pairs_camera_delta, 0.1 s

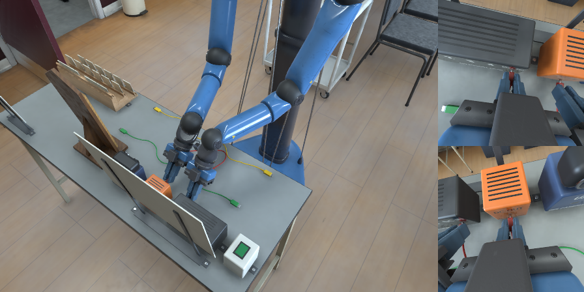R -183 117 1181, -39 89 25, -80 -46 39, 11. L -95 175 1133, -33 88 34, -80 -46 39, 11. Base. Camera 1035, -1 -64 -77

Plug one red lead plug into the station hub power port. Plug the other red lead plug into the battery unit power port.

R: position x=-9 y=+10 z=-7 grip=-11 | L: position x=-8 y=+8 z=-6 rotation rx=-0.3 ry=-0.3 rz=+0.3 grip=-11 | base forward=+0 left=+0 turn_left=+0.0
